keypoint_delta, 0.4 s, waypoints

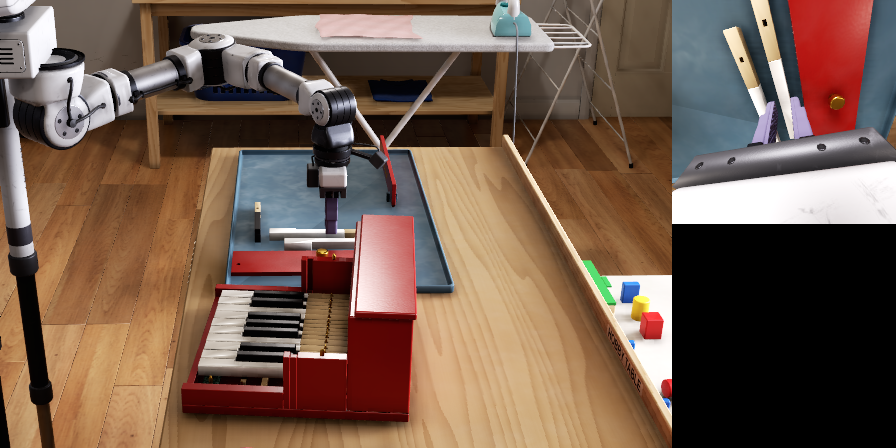R 2 791 1787, -1 100 0, 5 0 -100, 20. Base. Camera 843, 1 40 91, 100 -1 0

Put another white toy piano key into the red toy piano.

R500521499501499500501499500
